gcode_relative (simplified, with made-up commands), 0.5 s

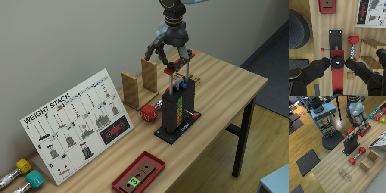R 686 220 377, 4 2 -100, 95 29 4, 33, tips 0 -29 175, 30 95 176, 0 27 177, -30 95 176. Camera -249 825 1186, 67 -35 -66, -49 -87 -4

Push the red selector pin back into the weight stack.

G91 G1 X-33.1 Y2.5 Z40.1 A-3.3 B-1.2 C16.7 S18.8
M100 (thumb) 0.0 2.0 0.1
M100 (index) 0.0 27.0 -16.5
M100 (middle) 0.0 -6.3 -1.2
M100 (ring) 0.0 26.4 -16.4
